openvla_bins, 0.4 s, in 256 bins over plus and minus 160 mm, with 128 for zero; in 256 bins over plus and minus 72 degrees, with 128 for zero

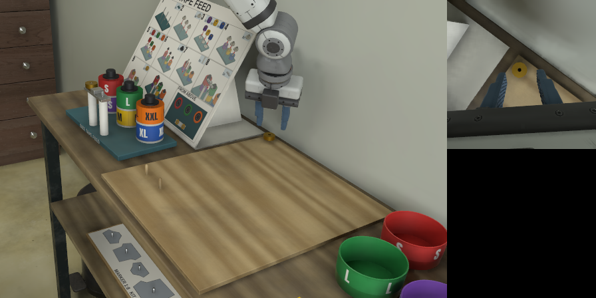R 106 -61 1114, 3 67 74, 96 19 -21, 43. Camera 1319, 7 -89 -45

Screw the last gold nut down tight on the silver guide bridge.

125 145 142 128 128 128 42
